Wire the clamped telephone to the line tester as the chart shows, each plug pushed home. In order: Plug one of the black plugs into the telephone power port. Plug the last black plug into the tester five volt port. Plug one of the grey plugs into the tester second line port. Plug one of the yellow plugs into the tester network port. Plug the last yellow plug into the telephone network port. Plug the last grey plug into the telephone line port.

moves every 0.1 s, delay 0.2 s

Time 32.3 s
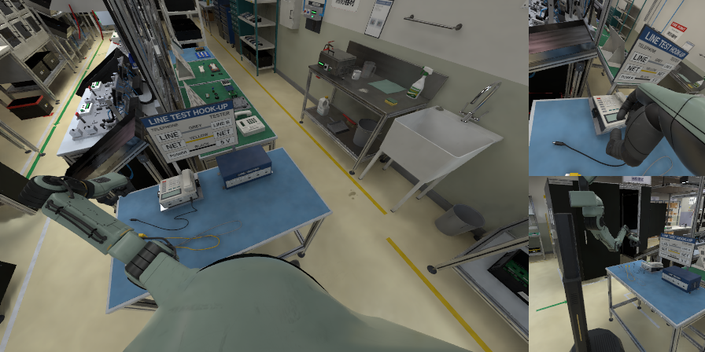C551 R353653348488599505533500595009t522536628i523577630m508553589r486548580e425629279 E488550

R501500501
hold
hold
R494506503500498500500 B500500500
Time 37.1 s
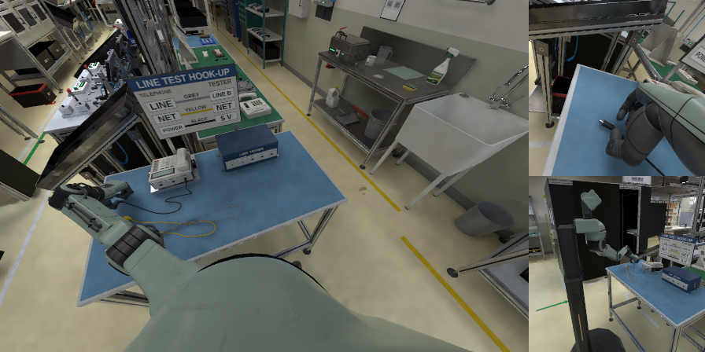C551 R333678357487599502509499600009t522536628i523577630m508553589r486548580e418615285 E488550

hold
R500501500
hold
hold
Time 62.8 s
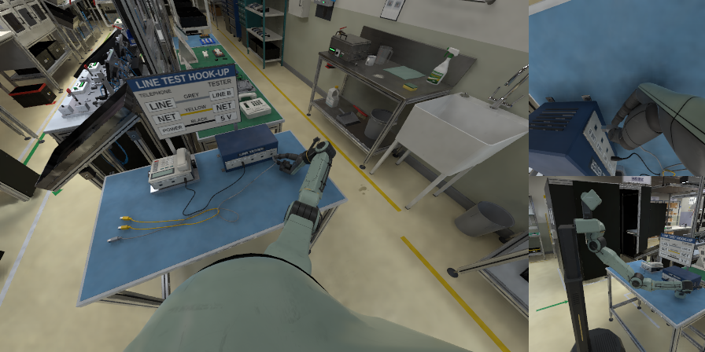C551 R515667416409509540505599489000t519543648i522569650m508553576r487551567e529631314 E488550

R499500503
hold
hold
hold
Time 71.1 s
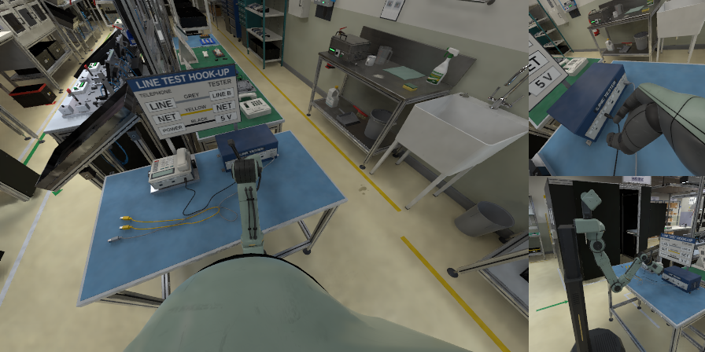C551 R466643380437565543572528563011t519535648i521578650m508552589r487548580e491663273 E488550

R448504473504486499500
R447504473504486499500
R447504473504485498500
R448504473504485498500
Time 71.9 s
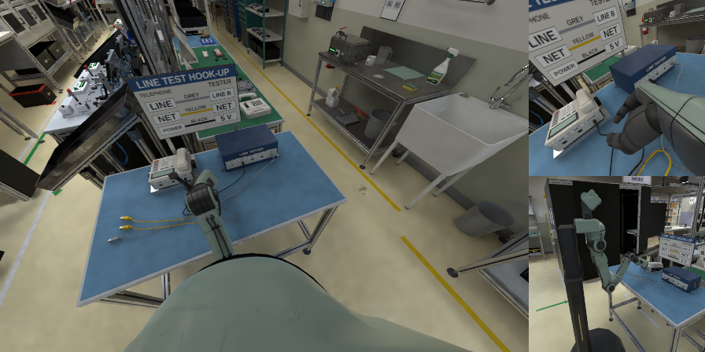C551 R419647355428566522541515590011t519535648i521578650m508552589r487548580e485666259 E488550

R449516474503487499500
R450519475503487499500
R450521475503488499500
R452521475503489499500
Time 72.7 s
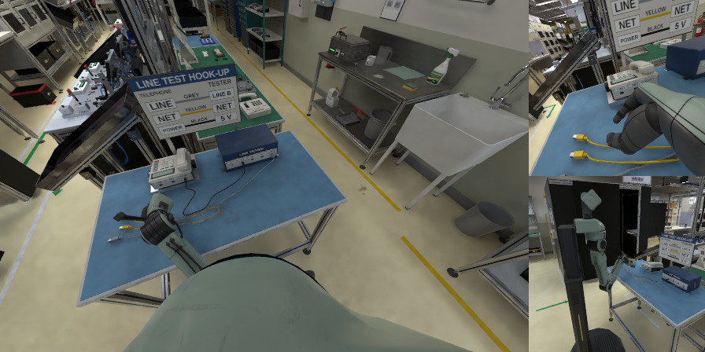C551 R377662332427569504508503600011t519535648i521578650m508552589r487548580e480666255 E488550

R487505494501498500500
R494502497
R498501499
hold
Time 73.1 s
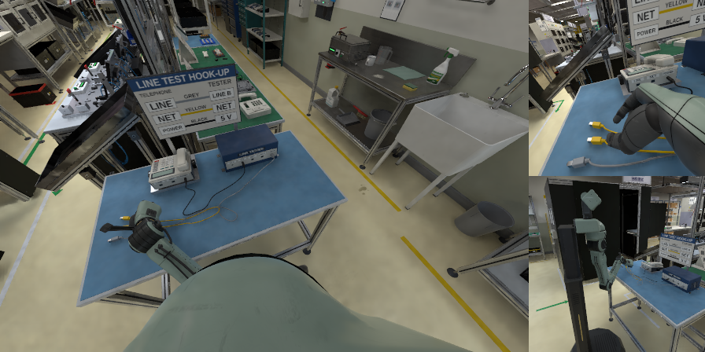C551 R369666328427569501503502600011t519535648i521578650m508552589r487548580e478666255 E488550

hold
R492504499500497500500
R483509497499495500500
R480513497499495500500
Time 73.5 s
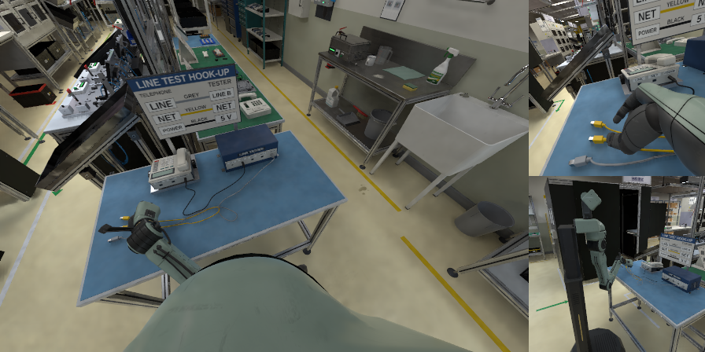C551 R367666328427569500501502600011t519535648i521578650m508552589r487548580e477666255 E488550

R482515497500496500500
R486515497
R489512498
R493509499
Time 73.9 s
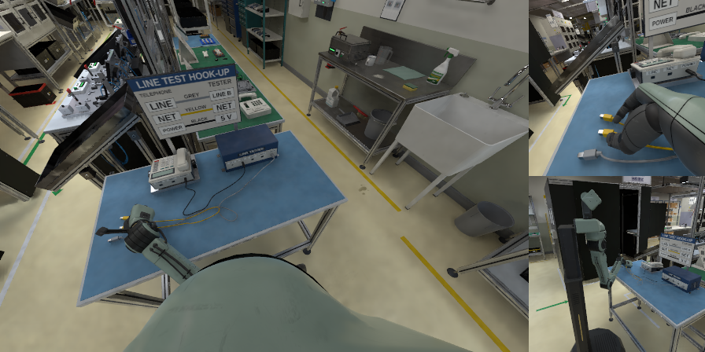C551 R359673326428569495495502600011t519535648i521578650m508552589r487548580e474665256 E488550

R497506499
R500503500
hold
R500500500
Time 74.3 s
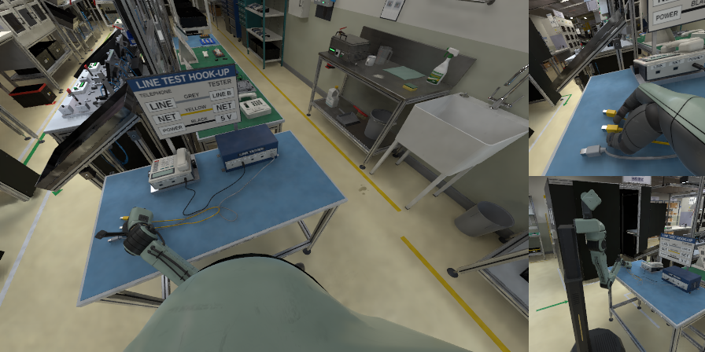C551 R357676326428569495495502600011t519535648i521578650m508552589r487548580e474665256 E488550

hold
Rt500501500i500497500
Rt500504500i500494500
Ri500494500
Rt500504500i501494500
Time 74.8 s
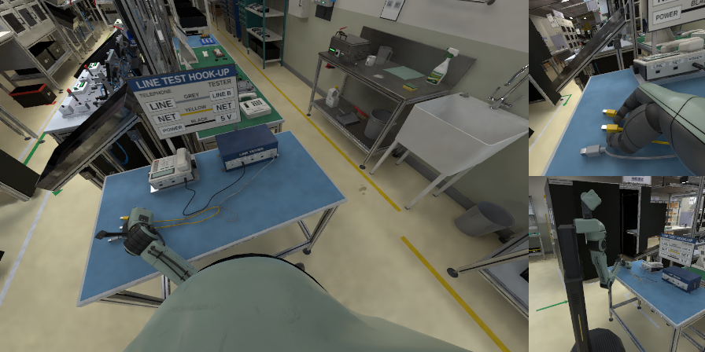C551 R357676326428569495496502600010t519535648i521576650m508552589r487548580e473665256 E488550

Rt500504500i501494500
Rt500504500i501494500
Rt500499500i500497500
Rt500506498i501491497m500500499r500501499
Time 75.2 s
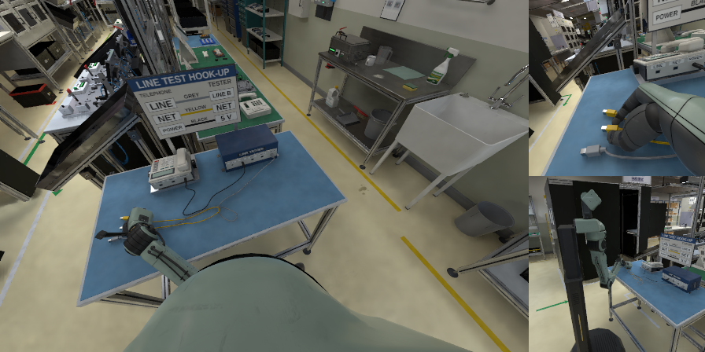C551 R357676326428569495496502600002t520540649i522570651m508552589r487548580e473665256 E488550

Rt501513496i502485495m500500496r500500496
Rt501518495i503483494
Rm500500496r500500496
Rm500500496r500500497
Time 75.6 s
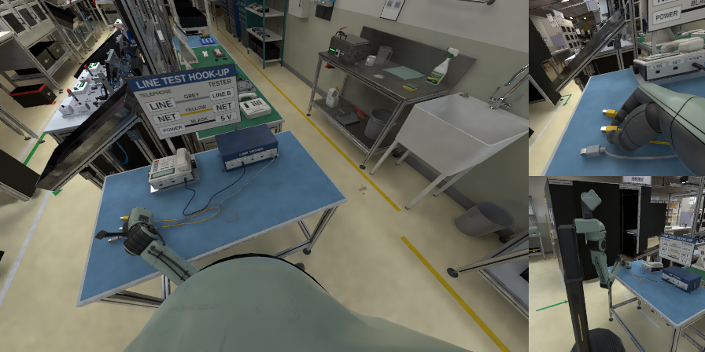C551 R357676326428569495496502600001t520540649i522567650m508552587r487548578e473665256 E488550

Rm500500496r500500497
Ri503483494m500500496r500500497
hold
R501498500m500500496r500501497
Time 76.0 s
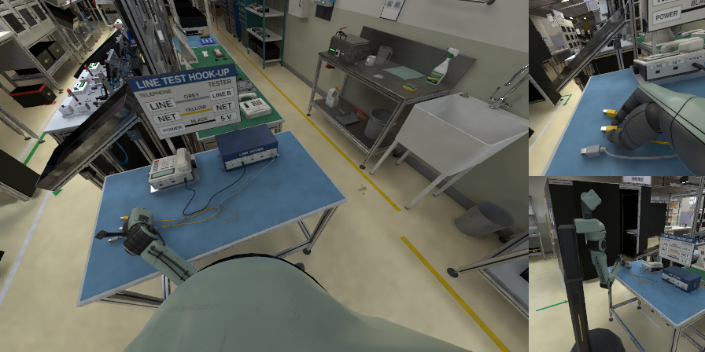C551 R357676326428569495496502600000t519541649i522567651m508552582r487548574e473665256 E488550

R502489501
R506478503499501501500m500501497r500501497
R518470510495503503500
R530468516491506505500
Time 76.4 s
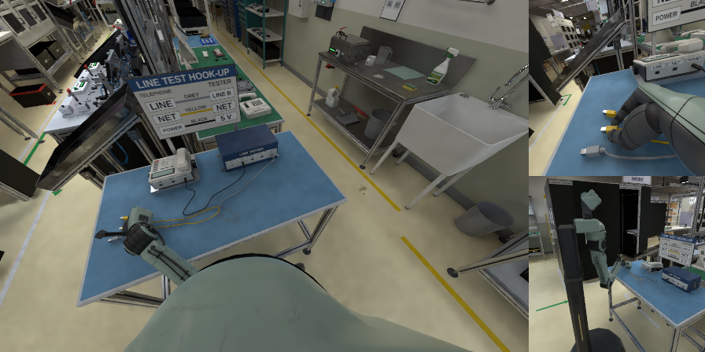C551 R358672326427569495496502600000t519541649i522567651m508552578r487549570e473664257 E488550

R540469521489508506500m500501499r500502499
R546471523487509507500
R549474525485510508500
R550476526485510509500
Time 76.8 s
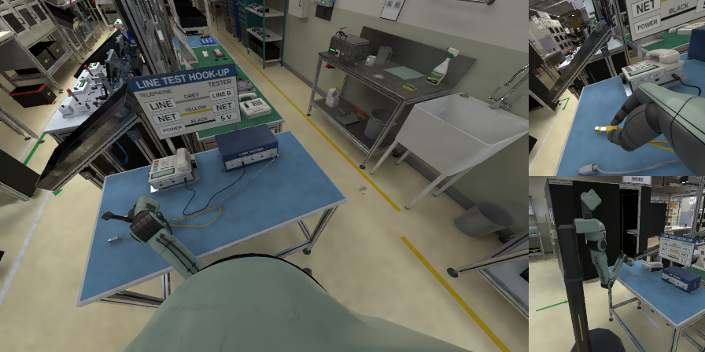C551 R372659333422562494505516599000t519541649i522567651m508554576r487551568e476665260 E488550

R551479526484511509500
R552483526483511509500
R553489527483512509500
R554494528483512509500
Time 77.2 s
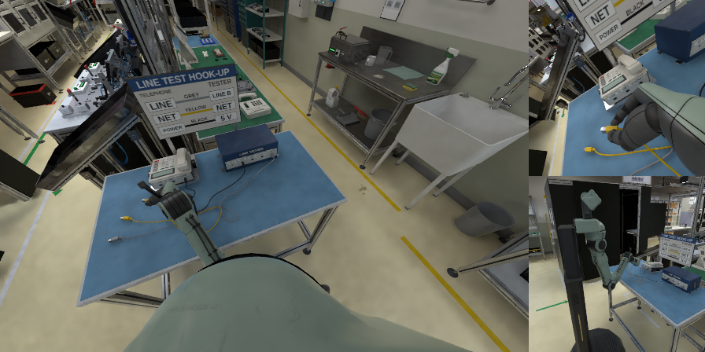C551 R394648345413549494517540590001t519541649i522567651m508554576r487551568e481665265 E488550

R555497528483512510500
R555500528482512510500
R555502527482513509500
R555502527482513509500
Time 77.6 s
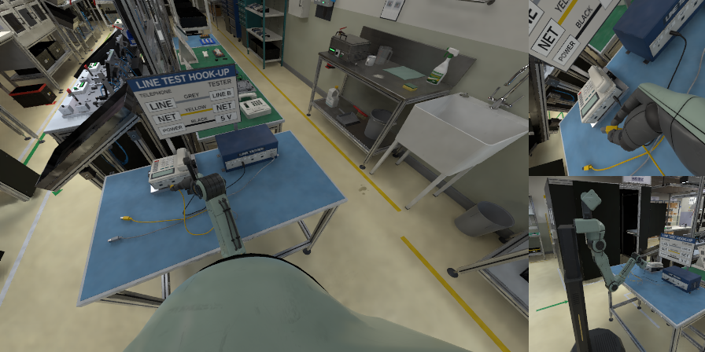C551 R417645357406534500524565573001t519541649i522567651m508554576r487551568e488664271 E488550

R554503527483512510500
R553505527483512510500
R553508526483512509500
R553512525483512509500
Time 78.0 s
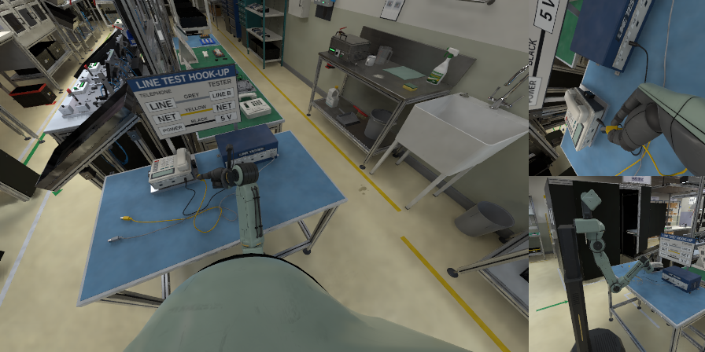C551 R441645369403521511523585547001t519541649i522567651m508554576r487551568e495662278 E488550

R551517525484512509500
R549521525485512508500
R548525524485511507500
R547527524486510507500
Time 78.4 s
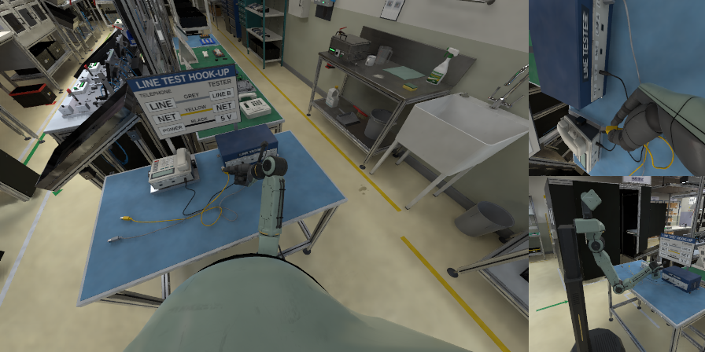C551 R464651381404511525516597520001t519541649i522567651m508554576r487551568e504659284 E488550

R544528526487510507500
R540526528488509506500
R527519529491507504500
R514513528494505502500
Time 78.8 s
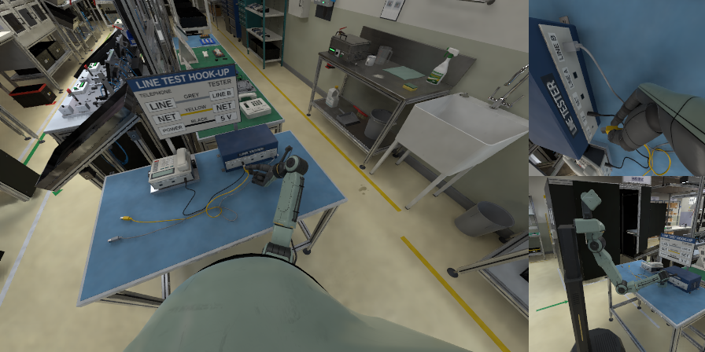C551 R485663393407506537505600498001t518541649i522567651m508554576r487551568e512654292 E488550

R503506523
R497502516
R496500508
hold
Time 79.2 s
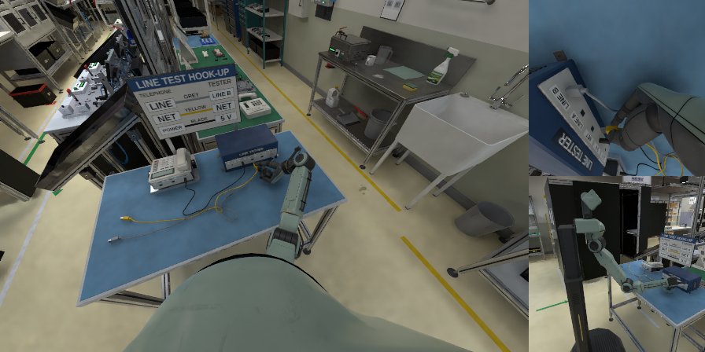C551 R490668404409505541501599490001t518541649i522567651m508554576r487551568e515649300 E488550

R499499500
hold
hold
R499498502497500499500
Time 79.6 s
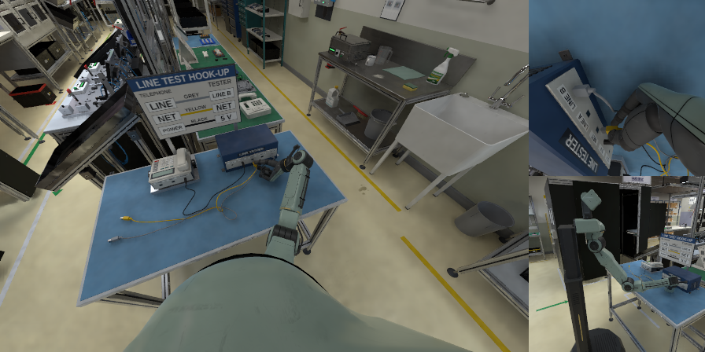C551 R490668406409506541502599490001t518541649i522567651m508554576r487551568e514648300 E488550

R498497504494500498500
R498498504496500498500
R498500504
hold
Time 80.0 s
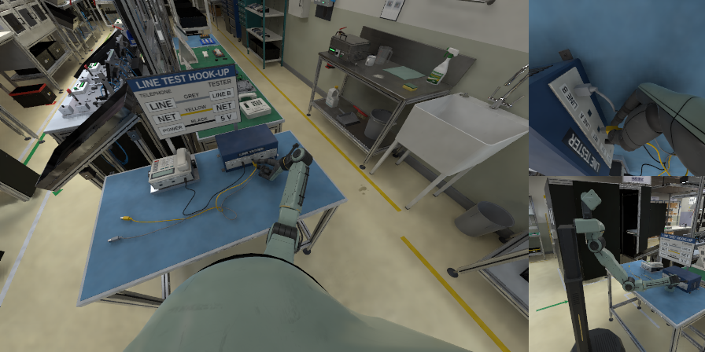C551 R489667407409510541503599485001t518541649i522567651m508554576r487551568e514646303 E488550

hold
hold
hold
R500500501
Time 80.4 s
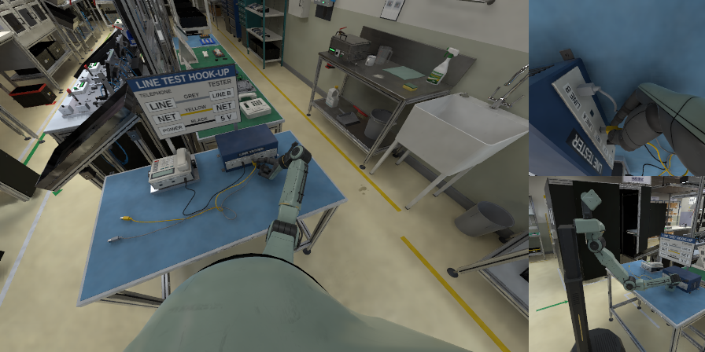C551 R489667407409510541504599485001t518541649i522567651m508554576r487551568e514646303 E488550

R500500502499500501500
hold
R500500501
R499500503
R498499504
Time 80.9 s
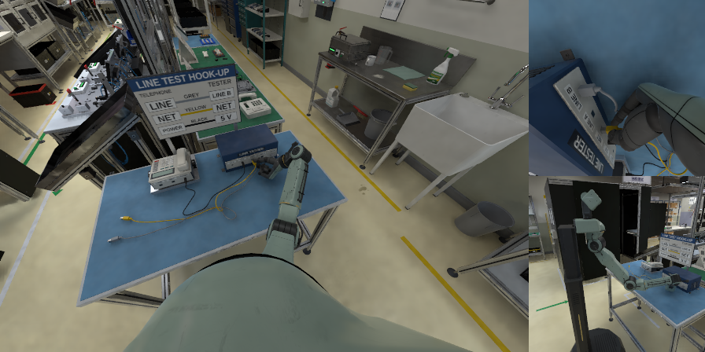C551 R489667408409510541503599484001t518541649i522567651m508554576r487551568e514645304 E488550

R498499503
hold
hold
R498498503t503520494i503479492
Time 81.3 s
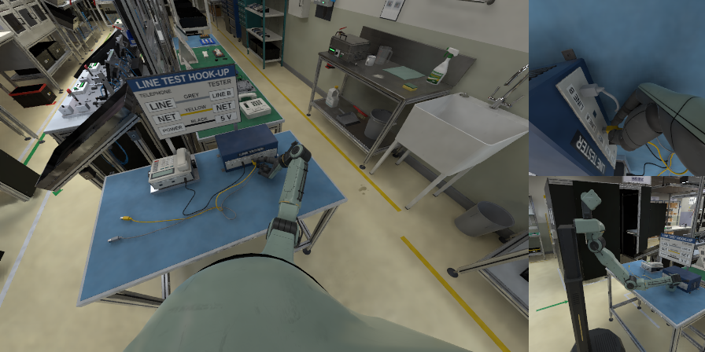C551 R488667409409510541503599483000t518541648i522567651m508554576r487551568e514645305 E488550

R497497505t504529489i505470486
R496497506t505531487i506467484
R496497505t505532487
R495496506
R495496507
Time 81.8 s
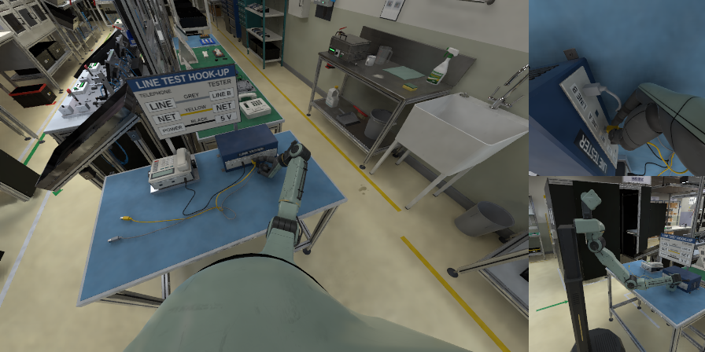C551 R488667410409510541503598483000t518543648i522568651m508554576r487551568e514644306 E488550

R494496508
R494497508
R495497507
hold
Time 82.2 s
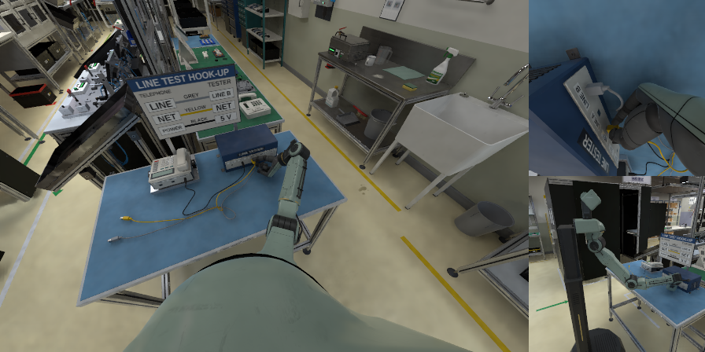C550 R487667411409510541503598483000t517544648i521569651m508554576r487551568e514643308 E488550

hold
R496498503i507464483r500500499
R497499502
R498499500
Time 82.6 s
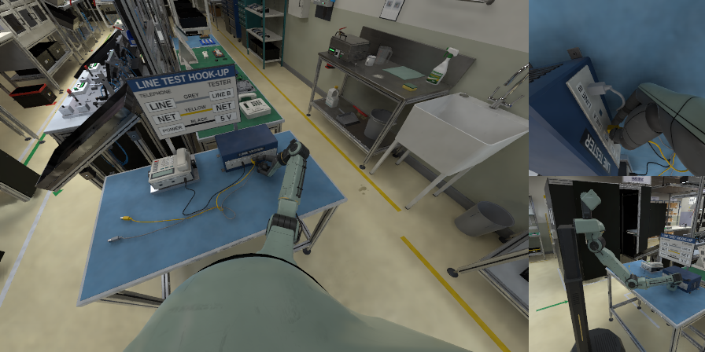C550 R487667412409510541503598483000t517544648i521569651m508554576r487551568e514643308 E488550

R499500499
R500500498
R501501497
hold
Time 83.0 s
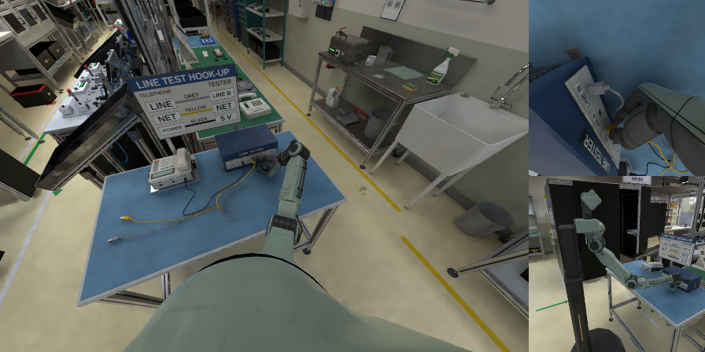C551 R487667411409510541503599483000t518543648i522568651m508554576r487551567e514644306 E488550

R500500497
hold
hold
hold
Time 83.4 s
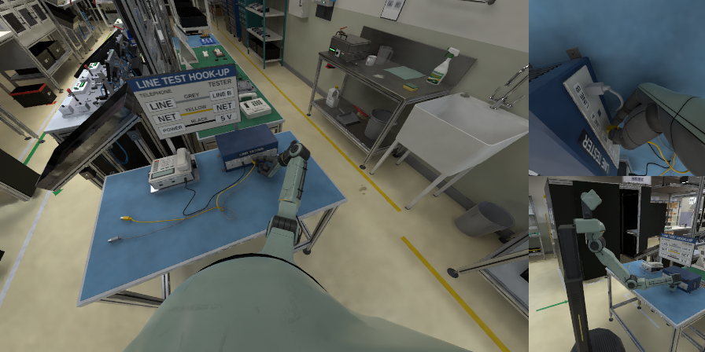C551 R488667411409510541503599484000t518543648i522568651m508554576r487551567e514644306 E488550

R500499499
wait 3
R500500500
hold
R500499499
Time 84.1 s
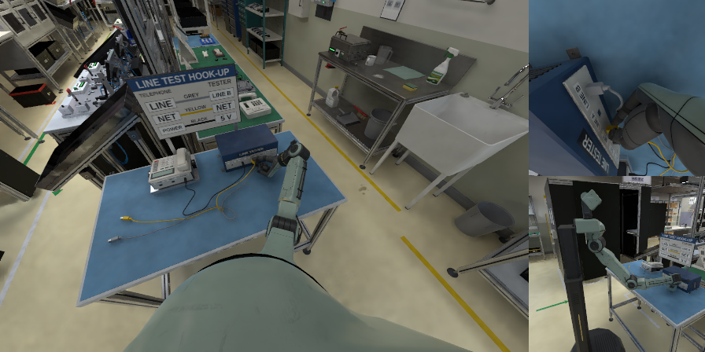C551 R487667411409510541503599484000t518543648i522568651m508554576r487551567e514644306 E488550

hold
R500500500
hold
hold
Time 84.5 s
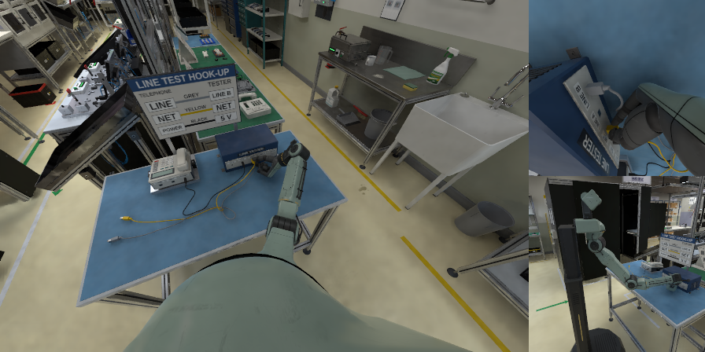C551 R487667411409510541503599484000t518543648i522568651m508554576r487551567e514644306 E488550

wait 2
Rt504525490i505472488m500499502r500499502
Rt503509496i502491495m500498505r500498506
Rt502494500i499507499m500497509r500500509
Rt502492500i499510499m500499510r500500508
Rt501491501i498511500r500499506
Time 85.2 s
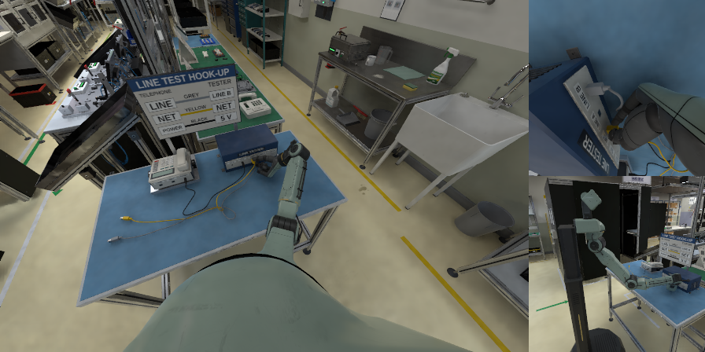C551 R487667411409510541503599484000t518542648i522569650m508552581r487550573e514644306 E488550

Rt500495501i499507500m500502504r500498504
Rt500499500i500502500m500501502
Ri500499500
Rt500501500
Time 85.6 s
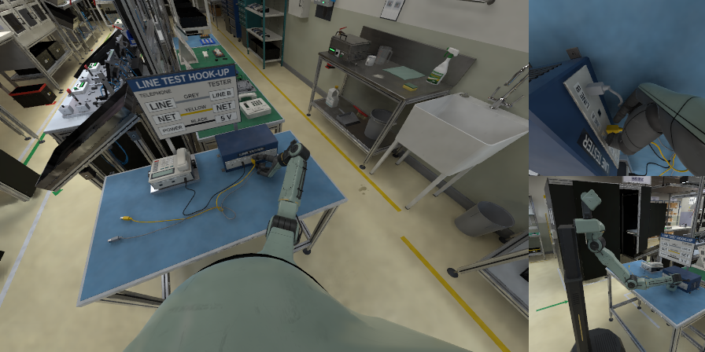C551 R487667411409510541503599484012t520535648i521578650m508553589r487548579e514644306 E488550

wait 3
R511499495
R522497489500500499500
R524491488503500494500
R519486491505500488500
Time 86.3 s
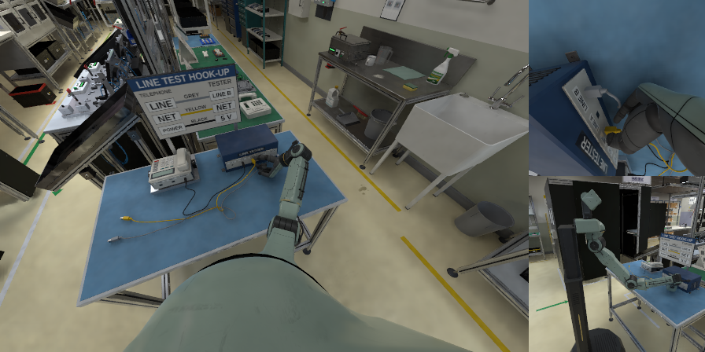C551 R492667409409510541504599484011t519535649i521578650m508553589r487548579e516644305 E488550

R511484494507500481500
R505482495510499476500
R501481496511499474500
R501481496510500473500
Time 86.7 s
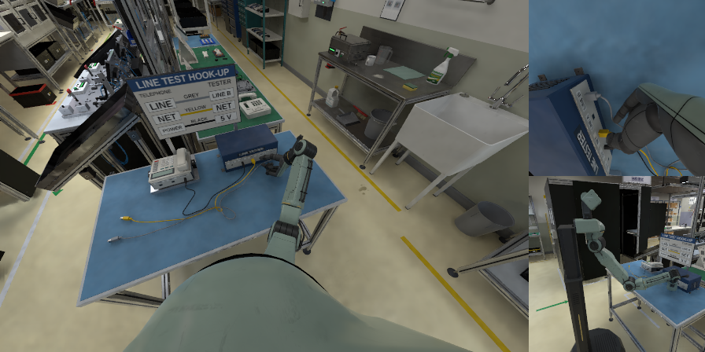C551 R499660405415529543530595495011t519535649i521578650m508553589r487548580e514647302 E488550

R500481496511500474500
R499482496511500474500
R499483496511500474500
R498481495510500474500
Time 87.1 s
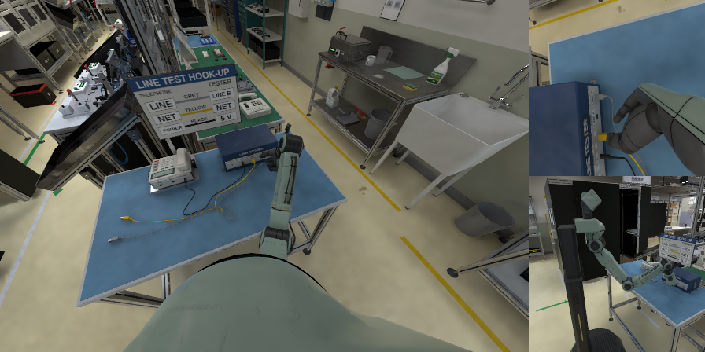C551 R500653404431553550565576509011t519535649i521578650m508553589r487548580e506651299 E488550

R495478496509499477500
R490476498507496480500
R478479501502487485500
R466482504497479490500
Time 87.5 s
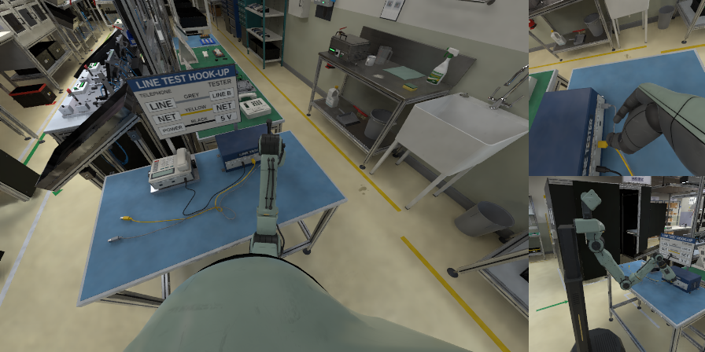C551 R499645402451567556586547520011t519535649i521578650m508553589r487548580e498652297 E488550

R462485506495475492500
R461488506495473493500
R461488505496473493500
R461488504497473493500
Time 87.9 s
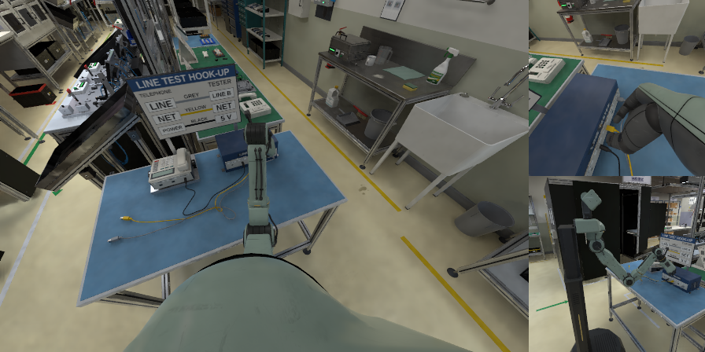C551 R483638403445577533580537548011t519535649i521578650m508553589r487548580e494646306 E488550

R462490502497473493500
R463491501498473494500
R464491500499473494500
R465492498499473495500
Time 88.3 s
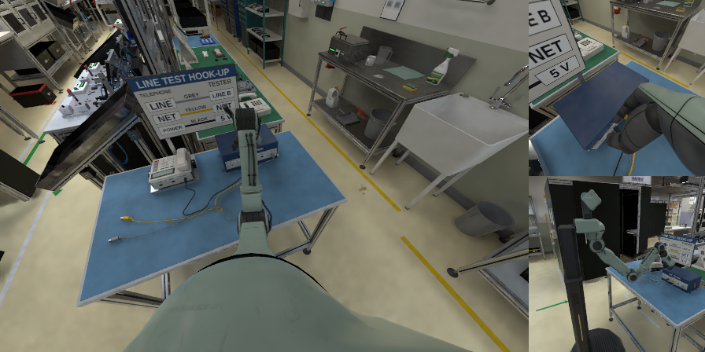C551 R466634403446584506557532575011t519535649i521578650m508553589r487548580e489639313 E488550

R466493496499473495500
R467494495500473495500
R467495494501473496500
R466495493501473496500
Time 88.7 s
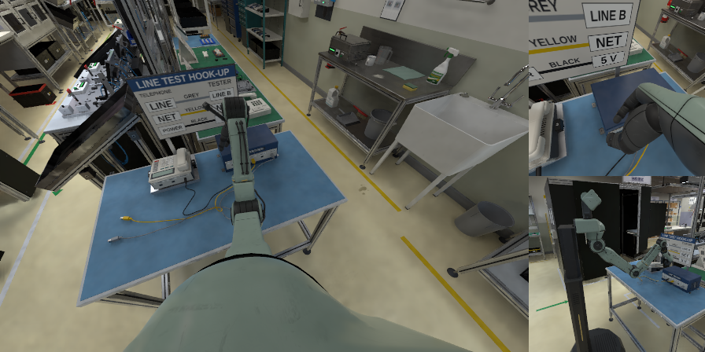C551 R451631401456588484524529593011t519535649i521578650m508553589r487548580e484632319 E488550

R467496492502473496500
R468497491503473497500
R469498490503473498500
R470497490503473499500
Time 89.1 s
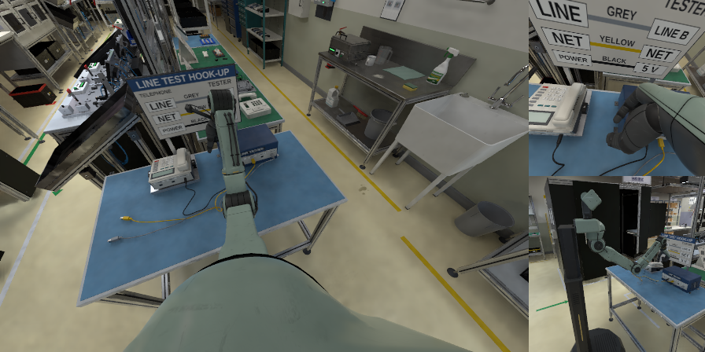C551 R437630397472591470485526595011t519535649i521578650m508553589r487548580e477627322 E488550

R471499490503473499500
R471500489504473499500
R472500488505473500500
R472500488505473501500
